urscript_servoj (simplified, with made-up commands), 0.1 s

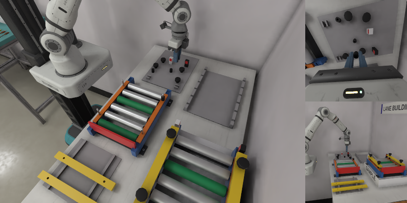R joints -31 32 100 0 47 34, 526 281 964, 0 0 -100, 6 100 0, 15. Torso joints 522. Base. Camera 797 -386 1501, -34 53 -78, 86 51 -3
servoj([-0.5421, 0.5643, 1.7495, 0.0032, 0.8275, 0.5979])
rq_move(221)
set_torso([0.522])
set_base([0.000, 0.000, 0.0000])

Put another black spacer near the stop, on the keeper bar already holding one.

servoj([-0.4397, 0.5114, 1.8124, 0.0002, 0.8195, 0.4930])
rq_move(254)
set_base([0.000, 0.000, 0.0001])
